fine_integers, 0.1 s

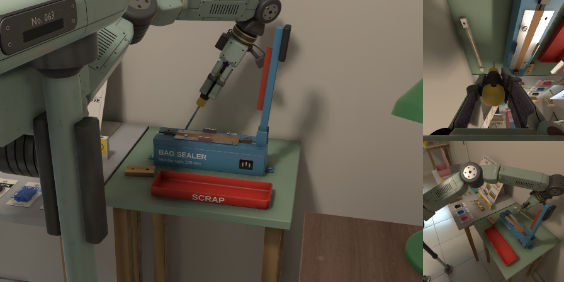R 843 -88 177, -7 47 -88, -99 -14 0, 30. Base. Camera -449 -498 642, 87 27 -41, 31 -95 3
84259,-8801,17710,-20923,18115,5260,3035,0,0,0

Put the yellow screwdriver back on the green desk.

84441,-8662,16122,-20773,18294,5227,8,-2,3,0
